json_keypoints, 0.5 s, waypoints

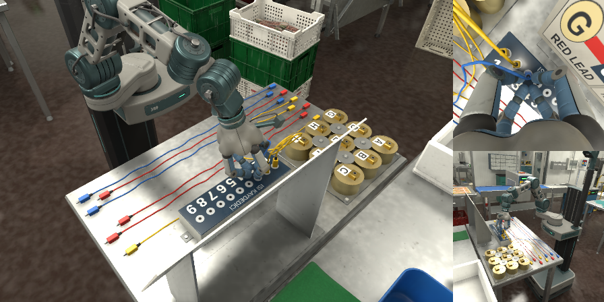R 617 -6 79, 23 18 -96, 2 -98 -19, 15, tips 0 -22 155, 20 0 155, 0 12 152, -12 0 152. Base. Camera 1009 -427 717, -53 46 -71, 66 75 -1
{"arm": {"points": [589.2, -28.2, 193.2, 616.3, 11.1, 81.8, 616.9, -23.3, 75.3], "thumb": [0.0, -21.6, 155.3], "index": [20.1, 0.0, 155.0], "middle": [0.0, 12.5, 152.3], "ring": [-12.0, 0.0, 152.3]}, "base": [0.0, 0.0, 0.000]}

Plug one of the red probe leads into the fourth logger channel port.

{"arm": {"points": [568.9, -72.4, 257.4, 590.6, -39.4, 141.6, 595.3, -85.9, 138.8], "thumb": [0.0, -23.3, 156.6], "index": [23.9, 0.0, 156.7], "middle": [0.0, 22.9, 156.9], "ring": [-22.9, 0.0, 156.9]}}
